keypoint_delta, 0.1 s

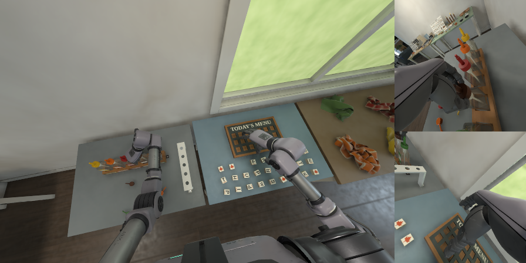R 285 698 197, 0 100 0, -60 0 80, 96, tips 15 -12 123, 26 105 124, 5 106 125, -16 106 122, -40 102 103. L -373 834 164, 0 100 0, 81 0 59, 34, tips 15 -20 124, 23 -70 125, 5 -69 125, -11 -40 66, -27 -37 59. Base. Camera 1789, 0 93 36, 100 0 0

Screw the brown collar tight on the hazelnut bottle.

R500500500t500500500i500500500r500500500 L501500500488500484511500516t502480495i499508498m500506497r500500497l500500498 B500500500
